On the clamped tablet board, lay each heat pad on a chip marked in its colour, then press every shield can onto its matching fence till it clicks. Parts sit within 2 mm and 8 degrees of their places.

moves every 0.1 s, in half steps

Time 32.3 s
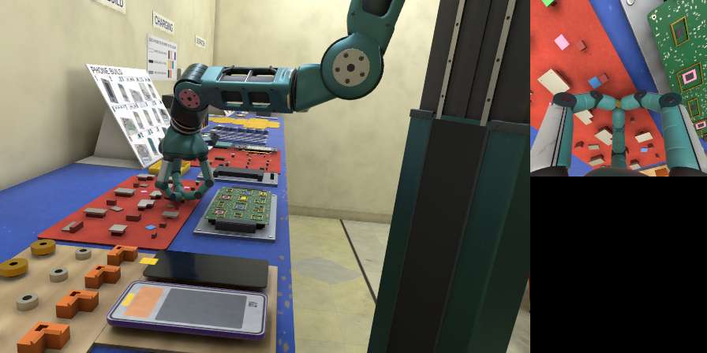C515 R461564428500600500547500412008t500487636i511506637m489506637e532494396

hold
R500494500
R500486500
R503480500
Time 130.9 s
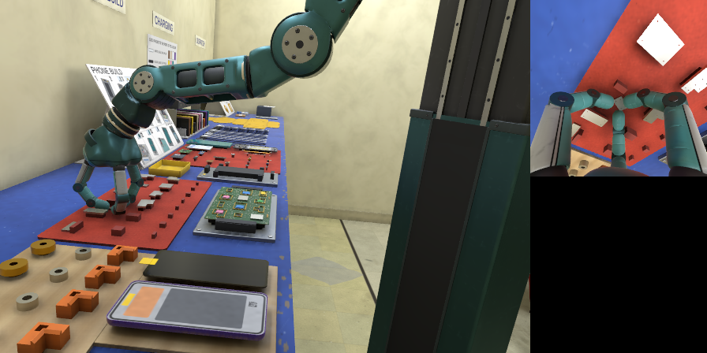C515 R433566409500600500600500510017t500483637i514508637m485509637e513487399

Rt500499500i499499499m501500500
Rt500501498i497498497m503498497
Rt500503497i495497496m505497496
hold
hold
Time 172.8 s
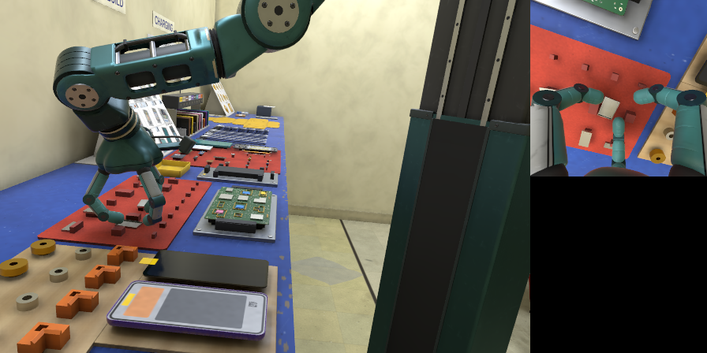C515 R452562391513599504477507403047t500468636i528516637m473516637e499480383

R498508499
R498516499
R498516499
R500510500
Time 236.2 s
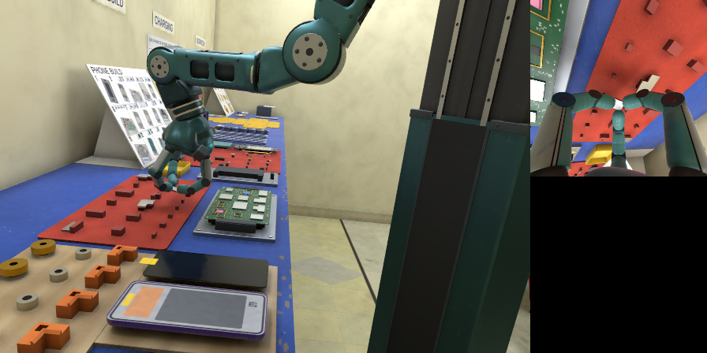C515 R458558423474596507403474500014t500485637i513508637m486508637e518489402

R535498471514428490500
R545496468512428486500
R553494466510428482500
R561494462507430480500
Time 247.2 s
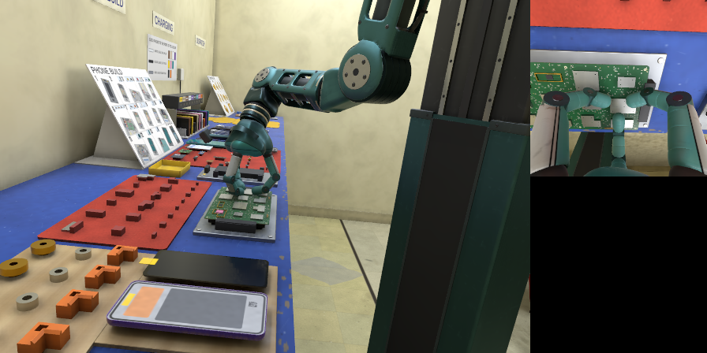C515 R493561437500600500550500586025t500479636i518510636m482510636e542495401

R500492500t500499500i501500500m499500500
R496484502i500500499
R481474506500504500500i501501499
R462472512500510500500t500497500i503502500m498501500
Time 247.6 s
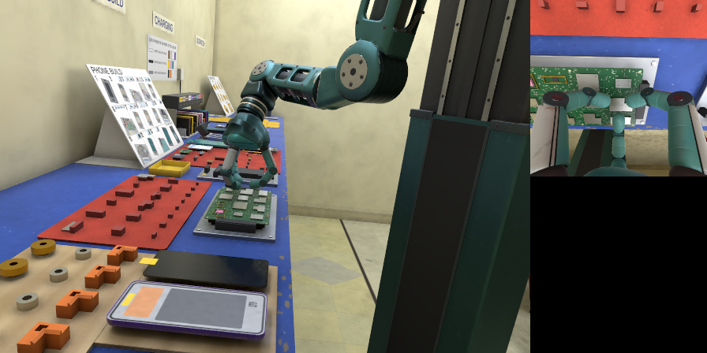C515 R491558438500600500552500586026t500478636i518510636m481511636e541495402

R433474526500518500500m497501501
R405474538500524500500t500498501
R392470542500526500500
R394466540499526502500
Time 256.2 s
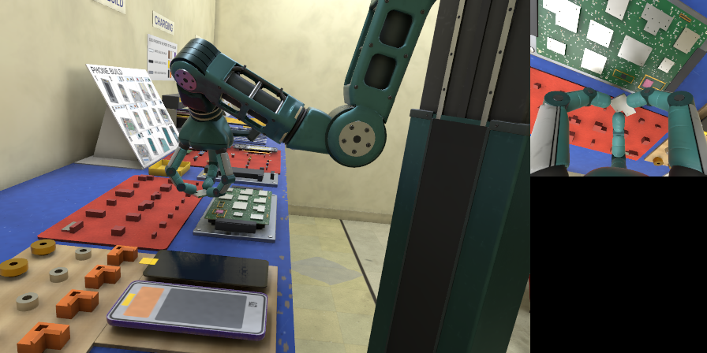C515 R474556414498600501485501401025t500479636i519511636m482510637e535519393

R540508464496430495500i496496497m504496497
R528510471498430499500i496496497m504496497
R526510474500436500500i496496497m504496497
R518508481499454502500i496496497m504496497
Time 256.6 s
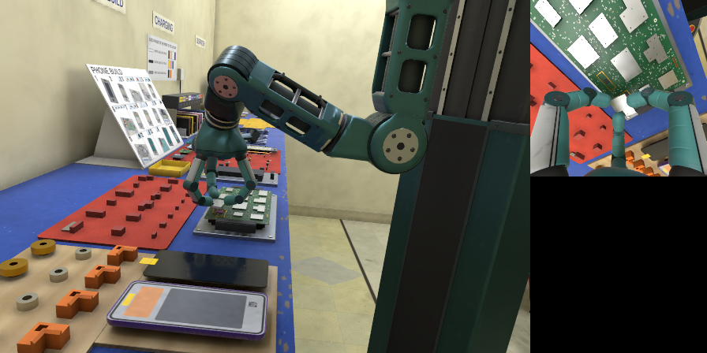C515 R482558407501600500540500408025t500479636i519511636m482510637e550520392

R511504488499472502500i496496497m504496497
Ri496496497m504496497
Ri496496497m504496497
R500500500500500500500i496496497m504496497
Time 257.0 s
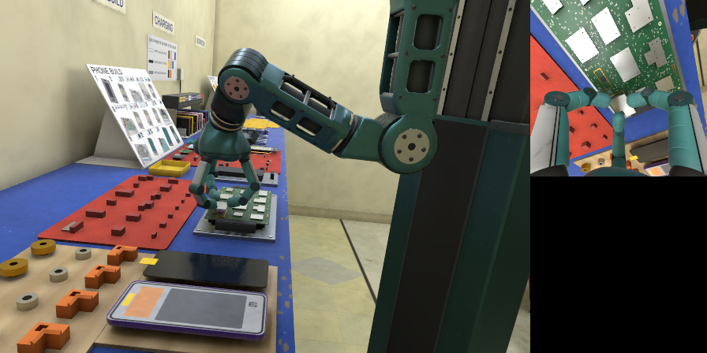C515 R483558406500600500547500412025t500479636i519511636m482510637e554520392

R500500500i496496497m504496497
R500502500t500504498i495495496m505495496
R497508500t500508496i490492492m511492492
R497514500t500512493i484489488m516489488
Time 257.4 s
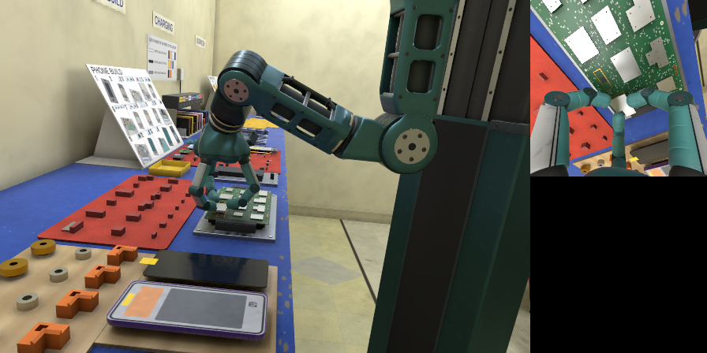C515 R482559406500600500547500412025t500479636i519511636m482510636e554520392

R497514500i484489487m516489487
R500510500i484489487m516489487
R500510500t500512492i484489487m516489487
R500512500i484489487m516489487
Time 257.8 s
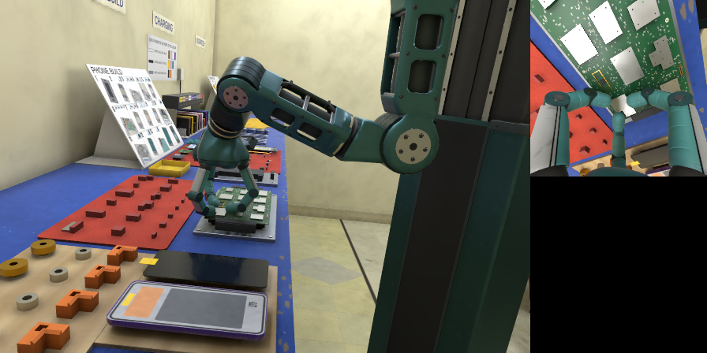C515 R482561406500600500547500412025t500479636i519511636m482510636e554520392

R500516500i484489487m516489487
R500520500i484489488m516489487
R500520500
hold
hold
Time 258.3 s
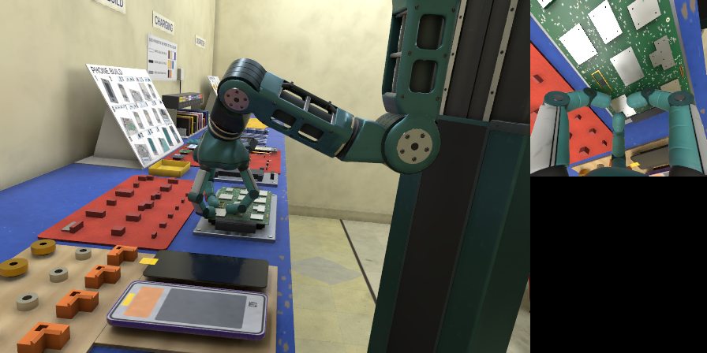C515 R482562406500600500547501412025t500479636i519511635m482510636e554520392

R500508500t500507497i491495496m509495495
R500498500t500500501i499500500m501500500
R500492500t500499500i501500500m499500500
R497484500t500500499i500500499m500500499
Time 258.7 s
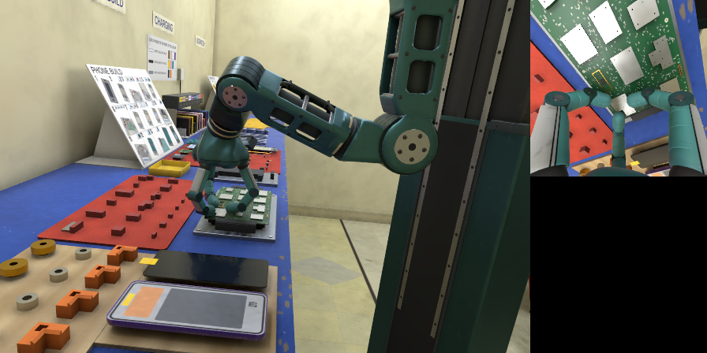C515 R482561406500600500547500412026t500479636i519511635m482510636e554520392

R483478496500496500500t500499499i501500499m499500499
R465478488500490500500t500495500i504502500m495503500
R439482479500484500500i503502501
R416488473500478500500
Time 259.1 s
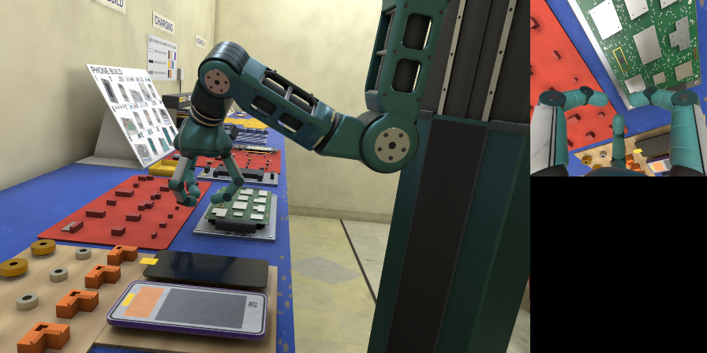C515 R472556402500600500555500417034t500474636i522512635m478513636e546520392

R405494468500476500500i501501501
R405498468500474500500
R404500469499474502500
R407500469499474502500
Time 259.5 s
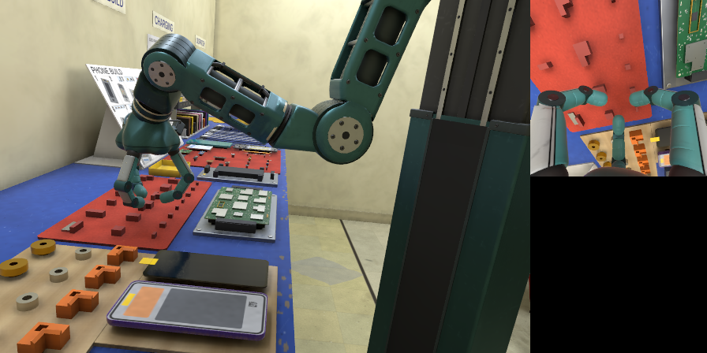C515 R451556395501600500570500429036t500474636i522513636m477513636e528518390

R407500469499474502500
R407502469499476502500
R413514471499478502500
R422526475499480502500
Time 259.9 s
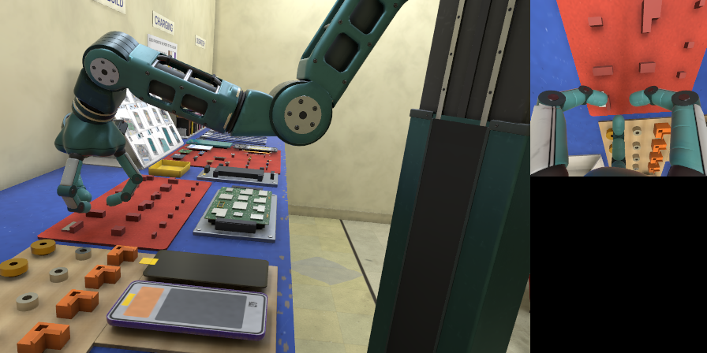C515 R432558389501600500582499443036t500474636i522513636m477513636e512512387

R447526482499486502500
R472518490500492503500
R491510496
hold
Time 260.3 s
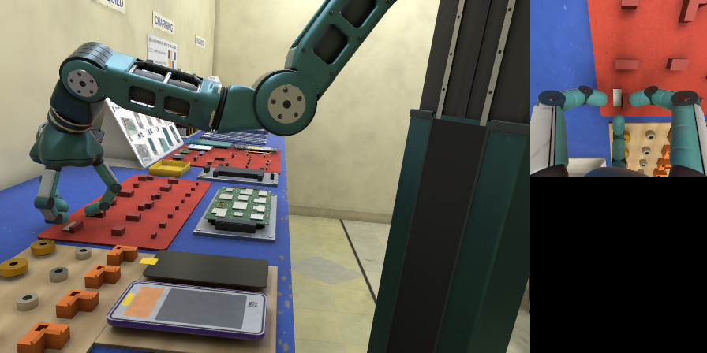C515 R426561387500600500585500447036t500474636i522513636m477513636e506508386

R500500500499500502500
hold
R499502502
R499512502
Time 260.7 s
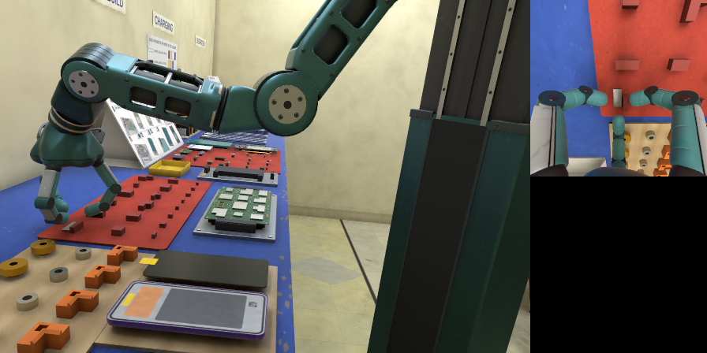C515 R426562387500600500585500447036t500474636i522513636m477513636e506508386

R497524500
R499522502
R499512502
R500508500
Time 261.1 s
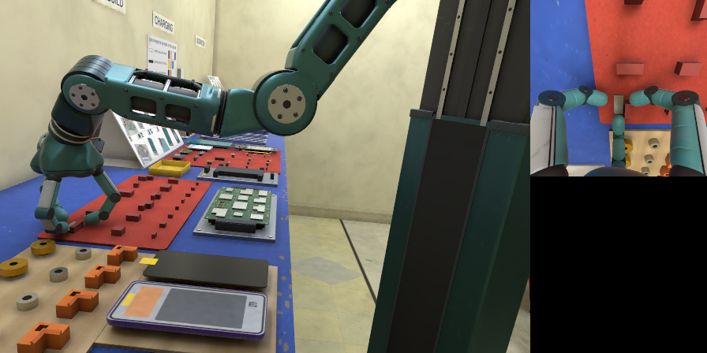C515 R425566387500600500585500447036t500474636i522513636m477513636e506508386

R500504500
R499500504
R500500510
R502500511
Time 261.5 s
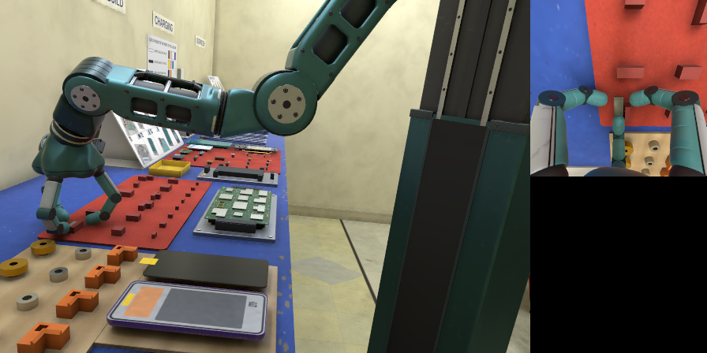C515 R425566388500600500585500447036t500474636i522513636m477513636e506508387

R500500510
R500500507
hold
hold
Rt500503500i498499500m502499500
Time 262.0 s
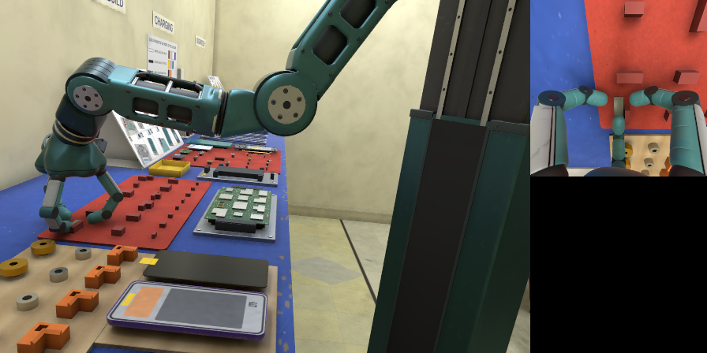C515 R425566390500600500585500447036t500474636i522513636m477513636e506509387

Rt500506500i496498500m504498500
hold
Ri496498500m504498500
Rt500503500i496498500m504498500
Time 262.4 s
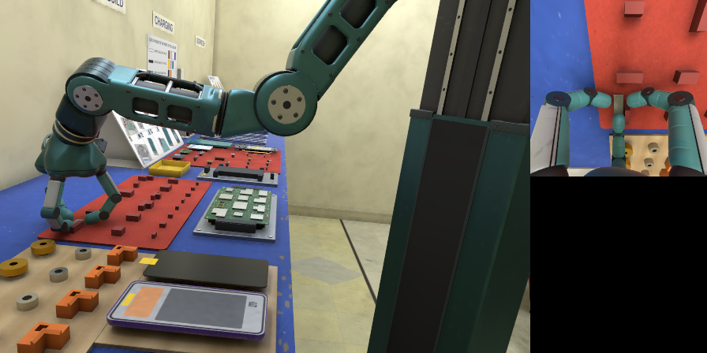C515 R425566390500600500585500447025t500479636i518510636m481511636e506509387

Ri496498500m504498500
Rt500503500i496498500m504498500
Rt500503500i496498500m504498500
Rt500504500i496498500m504498500
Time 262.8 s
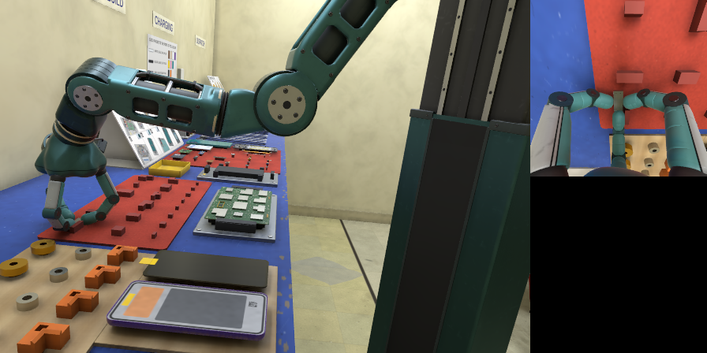C515 R425566390500600500585500447016t500483636i514508636m486508636e506509387

Rt500504500i496498500m504498500
Rt500499500i499500500m501500500
Rt500500499i498499499m501499499
Ri498499498
Rt500502499i497499498m502499499
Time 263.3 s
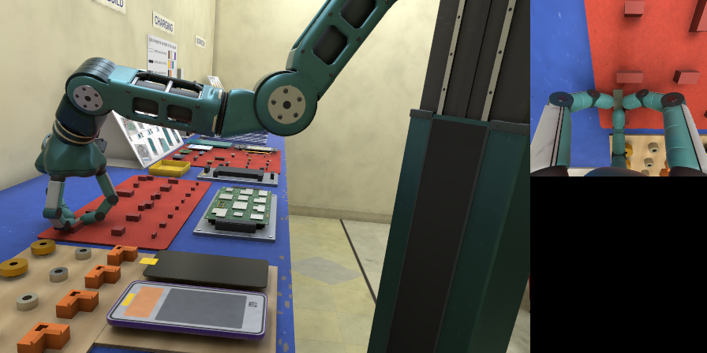C515 R425566390500600500585500447014t500483636i513507637m487507636e506509387

hold
Ri498499499
hold
hold
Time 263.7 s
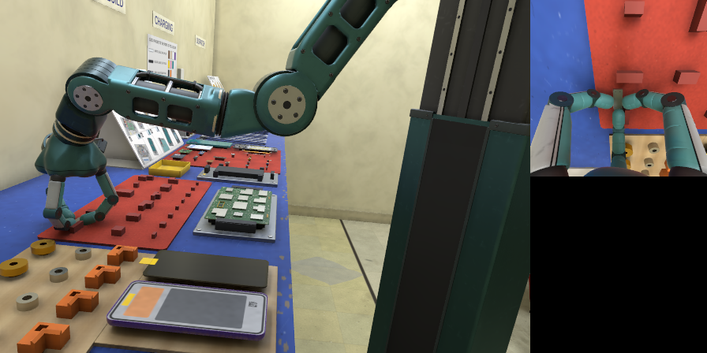C515 R425566390500600500585500447014t500483637i513507637m487507636e506509387

R500494500
R500486500
R503480500
R506476502
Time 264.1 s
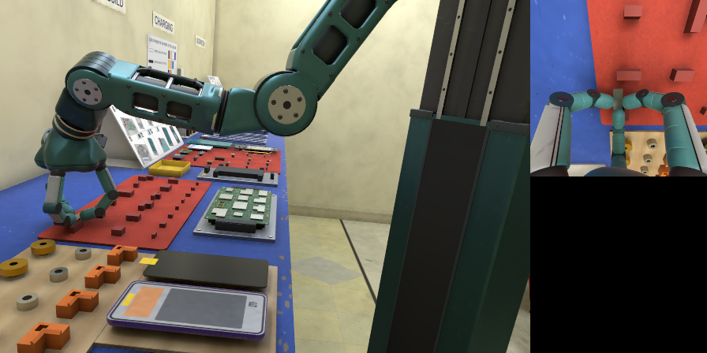C515 R426563390500600500585500447014t500483637i513507637m488507636e506509387

R515472506
R530470513
R554474523
R577478532
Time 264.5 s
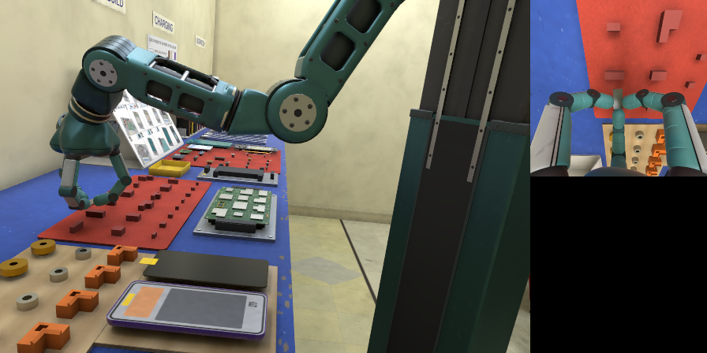C515 R430558392500600500585500447014t500483637i513507637m488507636e512512389

R593488538
R596498541
R596502541
R595502539
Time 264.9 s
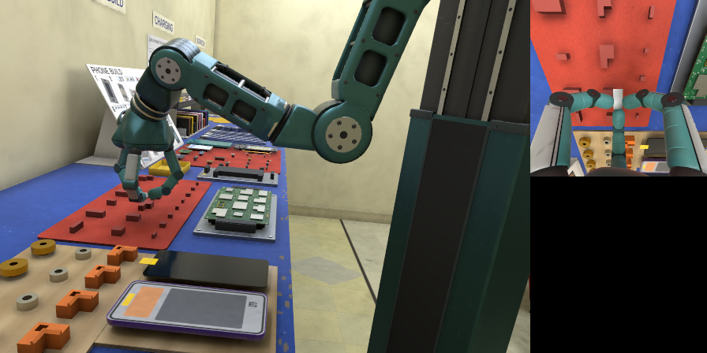C515 R453556401499600500585501447014t500483637i513507637m488507636e531518392

R595500539
R595502539
R590506539
R582510536
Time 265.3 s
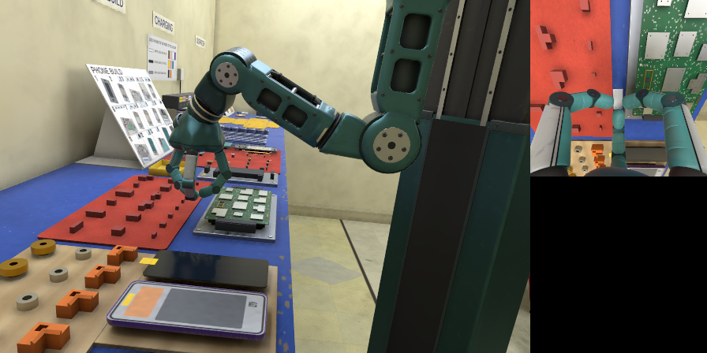C515 R474556410499600499585500447014t500483637i513507637m488507636e551520392

R559510524
R535510512
R515506506
hold
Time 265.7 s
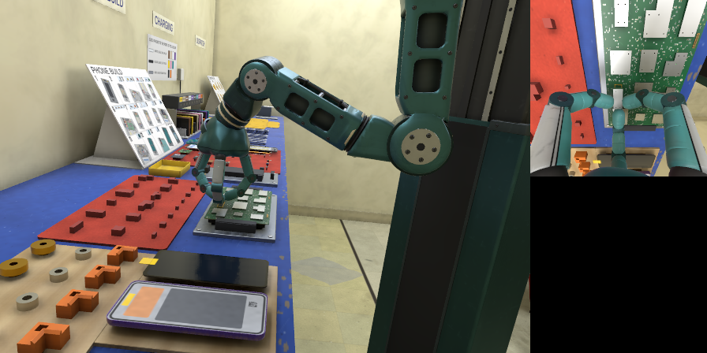C515 R483558413500600500585500447014t500483637i513507637m488507636e559519389

hold
hold
R499508502
R499514502
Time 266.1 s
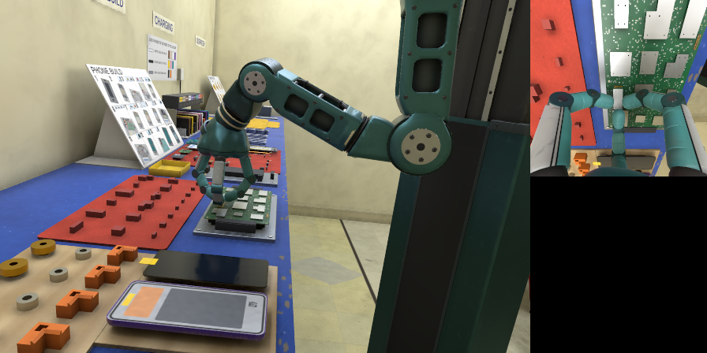C515 R483559414500600500585500447014t500483637i513507637m488507636e559519389

R500514500
R500510500
R500506500
R500504500
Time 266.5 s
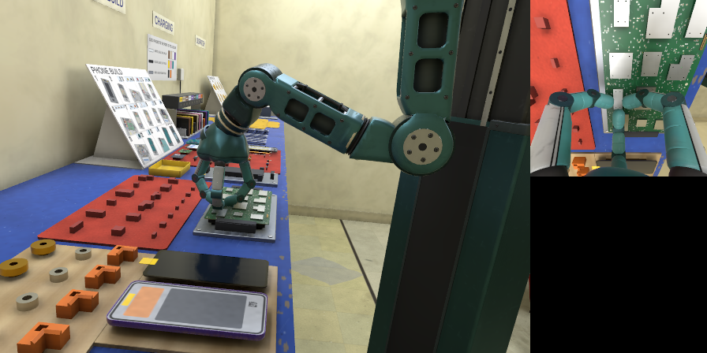C515 R483561414500600500585500447014t500483637i513507637m488507636e560519389

Rt500501500i499499500m501500500
Rt500499500i501500500m499500500
Rt500498500i501501500m499501500
Rt500497500i502501500m498501500
Ri503502500m497502501
Rm497502501
Rm497502501
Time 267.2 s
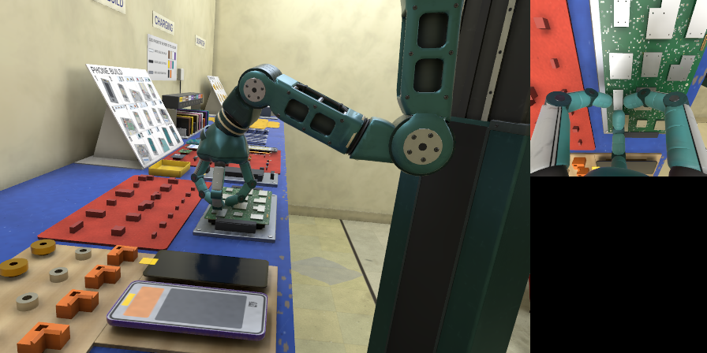C515 R483561414500600500585500447019t500480637i515509636m486508635e560519389

Rm497502501
hold
Ri501501501m497502502
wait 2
R500496500m497502502
R500490500
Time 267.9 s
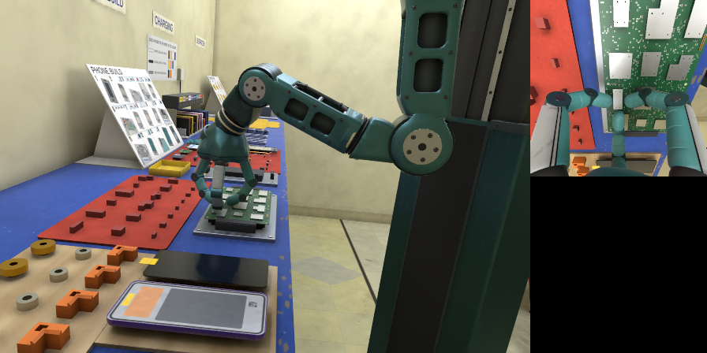C515 R483560414500600500585500447022t500480637i516509637m483510637e560519389

R498490499
R497494500t500503500i497498499m502499500
R499498504t500506499i495497499m505497499
R500500510t500505499
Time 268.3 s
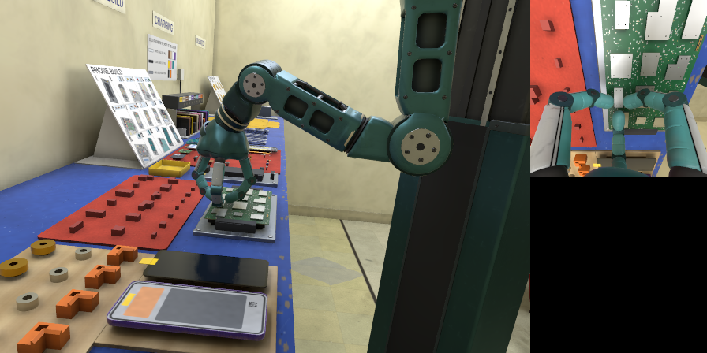C515 R482559414500600500585500447015t500484636i513508637m485508637e559519389

R499500512t500504500i495497500m505497500
R499500509t500503501i496498500m504498500
R499504504t500503501i496498500m504498500
R500506503t500504500i495497500m505497500
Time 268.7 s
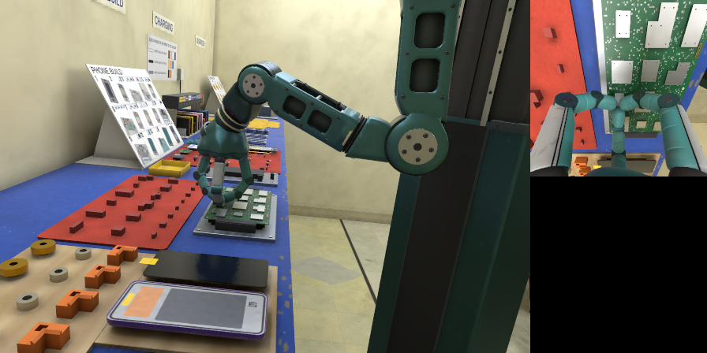C515 R482560416500600500585500447005t500488637i509505637m490506637e559519389

R500510500t500505500
R501512498t500505500i496498500m505497500
R501516498t500505500
R501522498t500502499i497498498m503498498
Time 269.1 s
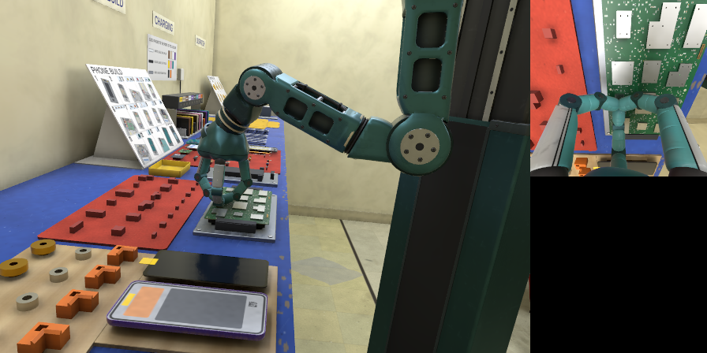C515 R482561416499600500585501447000t500493637i507504637m492504637e559519389

Rt500504496i493496495m507496495
Rt500506495i490494493m510494493
hold
hold
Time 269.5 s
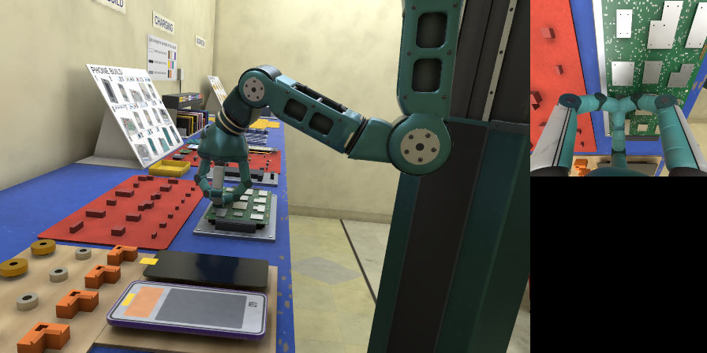C515 R482561416499600500585501447000t500493635i506503635m493504635e559519389

R503506500
R503496500
R503490500
R501484498t500506496i491495494m508495494
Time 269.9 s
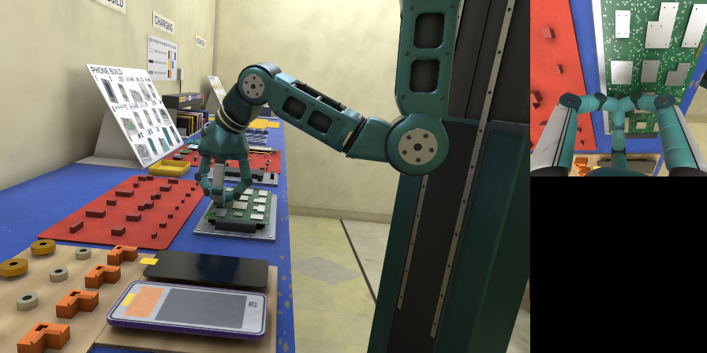C515 R482560416500600500585500447000t500493636i506503636m494504636e559519389

R503482500t500498501i499500501m500500501
R507482497t500482510i517510511m484510511
R511478495t500468514i528516513m473516513
R513472495t500469512i529517512m472516512
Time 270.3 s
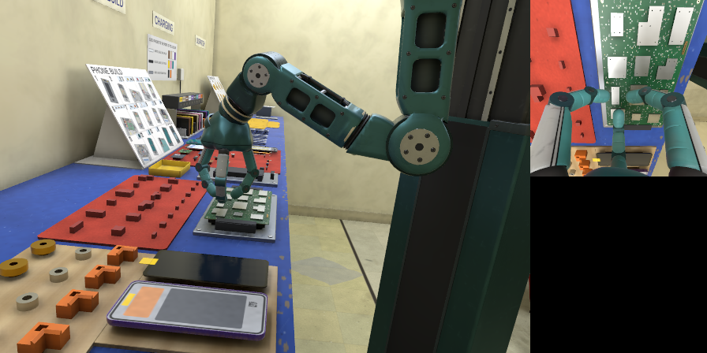C515 R484555415500600500585500447041t500470648i524514647m476514648e559519389

R515468496
R516466494
R516466494
R516468494t500499500
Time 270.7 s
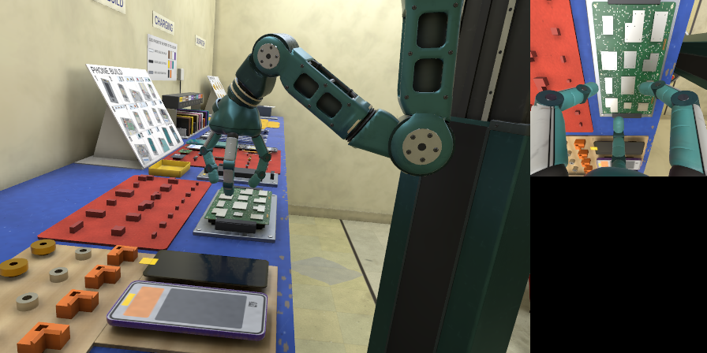C515 R488547414500600500585500447069t500457651i537521651m463521651e560519389

R516470494
R513472495
R510480497
R506488499
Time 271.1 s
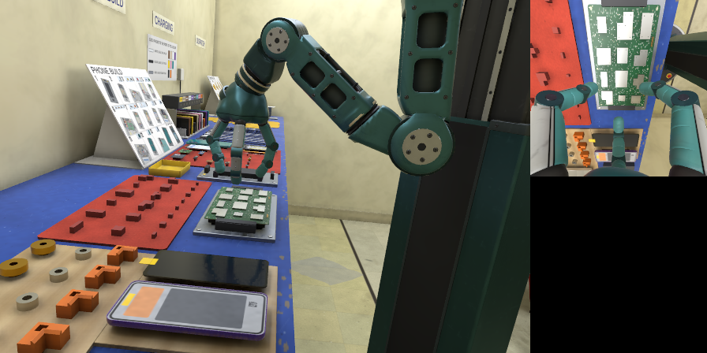C515 R490542413500600500585500447069t500457651i537521651m463521651e560519389

R503494500
hold
hold
hold
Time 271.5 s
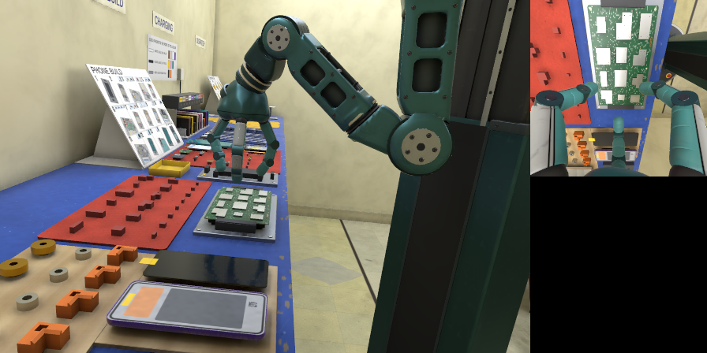C515 R491542413500600500585500447069t500457651i537521651m463521651e559519389

hold
hold
hold
hold
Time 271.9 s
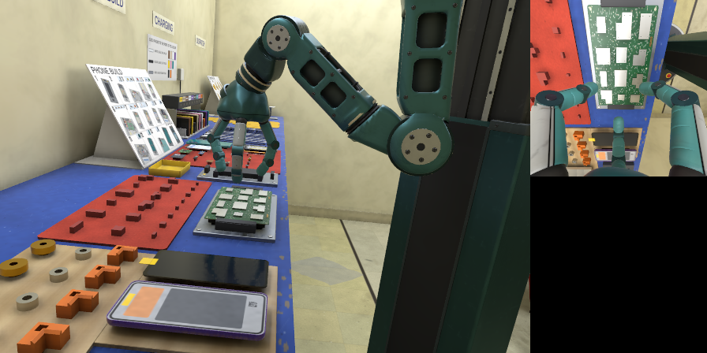C515 R491542413500600500585500447069t500457651i537521651m463521651e559519389

done
